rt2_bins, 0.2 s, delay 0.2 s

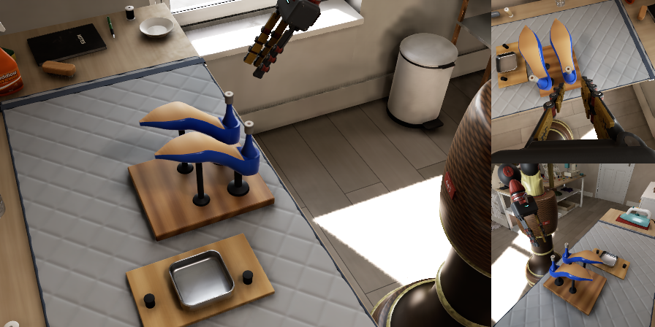R 602 -210 270, 51 9 -85, 17 -99 0, 35. Camera 666 835 988, -2 -71 -70, -100 3 1

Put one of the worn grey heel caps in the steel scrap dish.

0 130 130 127 128 128 128 187
